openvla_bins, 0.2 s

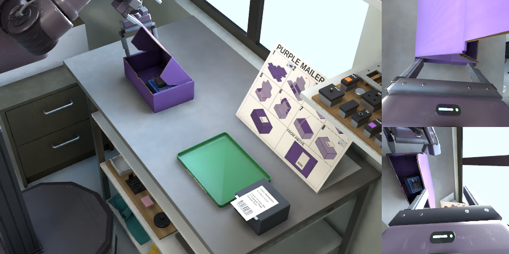R -143 -385 1781, 58 31 76, 65 -73 -19, 89. L -183 -297 2013, 21 91 36, -87 34 -36, 109. Base. Camera 1282, 1 -72 -69

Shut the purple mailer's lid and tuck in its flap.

122 138 133 128 128 128 209 128 128 128 128 128 128 254 128 128 128
